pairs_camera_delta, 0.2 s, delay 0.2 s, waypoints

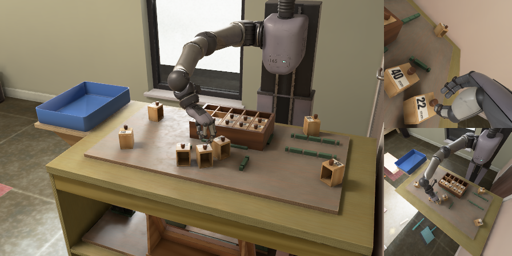R 43 33 1243, 3 89 46, 73 30 -61, 21, tips 12 23 104, 20 56 105, 5 56 105, -8 33 55. Base. Camera 721, -3 -89 -46

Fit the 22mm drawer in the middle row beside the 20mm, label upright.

position x=+0 y=+7 z=+4 rotation rx=+0.0 ry=-0.1 rz=+0.0 grip=+1 thumb thumb_x=+0 thumb_y=+0 thumb_z=+0 index index_x=+0 index_y=+0 index_z=+0 middle middle_x=+0 middle_y=+0 middle_z=+0 ring ring_x=+0 ring_y=+0 ring_z=+0 | base forward=+0 left=+1 turn_left=+0.0
